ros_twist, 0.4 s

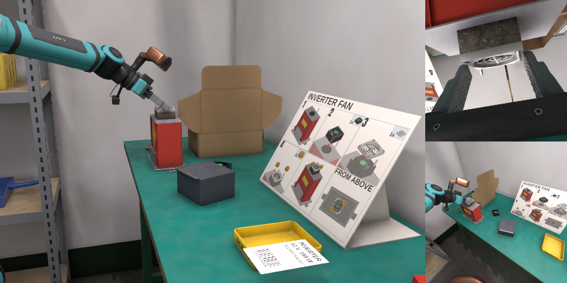R 697 1 199, 67 -38 -64, 49 87 0, 65. Camera -136 -1016 411, 70 67 -25, 69 -72 0

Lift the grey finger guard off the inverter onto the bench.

twist: {linear: {x: 0.000, y: -0.002, z: 0.037}, angular: {x: 0.00, y: 0.00, z: 0.00}}
gripper: {position: 0.050}
